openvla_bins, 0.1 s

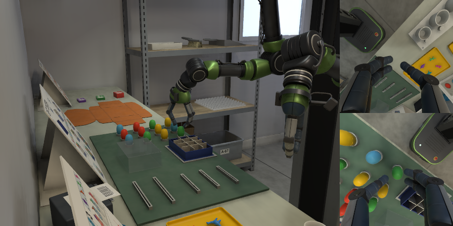R 44 42 1294, 2 96 28, 90 10 -42, 33, tips 0 -26 145, 12 24 146, -12 24 147. L 284 83 731, 2 96 28, -45 25 -86, 16, tips 0 17 146, 12 -16 146, -12 -16 146. Base. Camera 1266, -2 -96 -27

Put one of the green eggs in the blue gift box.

128 131 129 128 128 128 64 128 130 128 128 127 128 128 126 128 128 128 128 128 128 128 31 128 128 128 128 128 128 128 128 128 128 128 128
